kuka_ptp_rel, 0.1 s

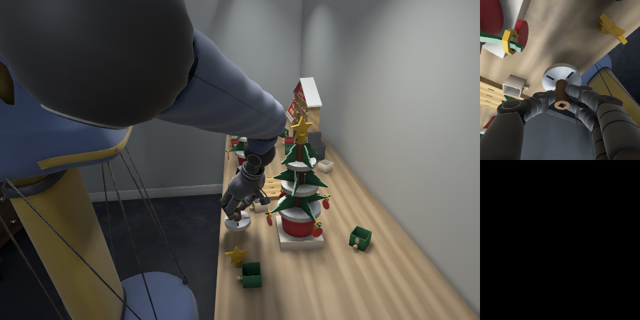R joints 94 68 -122 126 -51 8 -58, 483 -284 113, -16 43 -89, -93 -37 0, 14, tips 0 -18 176, 15 19 178, -15 19 178. Torso joints 797. Base. Camera 356 -969 611, 19 88 -43, 97 -23 -6

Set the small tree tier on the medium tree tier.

PTP_REL {A1 0.52, A2 -0.51, A3 0.93, A4 0.90, A5 -0.38, A6 0.05, A7 2.20}
GRIP(0.3)
